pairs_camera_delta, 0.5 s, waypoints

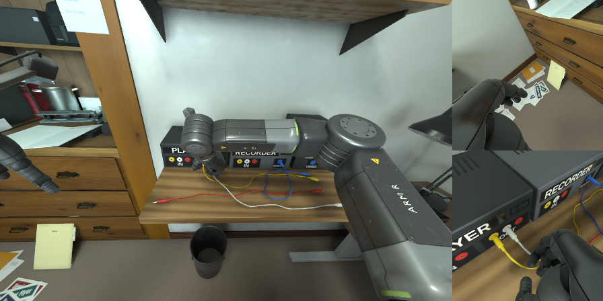R -84 65 527, -51 58 64, 77 -3 64, 5, tips 17 33 106, 18 63 108, 6 43 74, -10 41 66, -21 39 60. L -354 55 263, -2 76 65, 98 14 -13, 96, tips 15 12 123, 21 -106 124, 4 -106 125, -13 -107 122, -28 -104 102. Base. Head -20 22. Camera 406, 6 -86 -51

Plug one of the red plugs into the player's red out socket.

R: position x=-42 y=+15 z=-33 rotation rx=+7.7 ry=-25.3 rz=-22.4 grip=+1 thumb thumb_x=+0 thumb_y=+0 thumb_z=+0 index index_x=+0 index_y=+0 index_z=+0 middle middle_x=+0 middle_y=+0 middle_z=+0 ring ring_x=+0 ring_y=+0 ring_z=+0 little little_x=+0 little_y=+0 little_z=+0 | L: position x=+0 y=+0 z=+0 rotation rx=-0.1 ry=+0.0 rz=+0.0 middle middle_x=+0 middle_y=+0 middle_z=+0 | base forward=+0 left=+0 turn_left=+0.0
